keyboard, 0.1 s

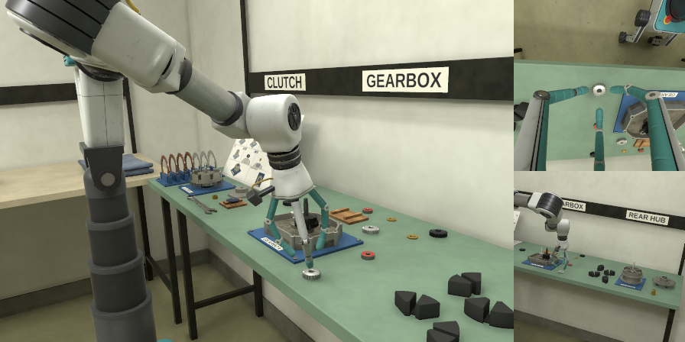R 80 357 802, 18 96 20, -5 -19 98, 50, tips 0 -32 199, 27 16 199, -27 16 200. Base. Camera 416, -1 22 97, 100 6 0

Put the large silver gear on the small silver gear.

> d2 f8 w2 k3 j2 x1
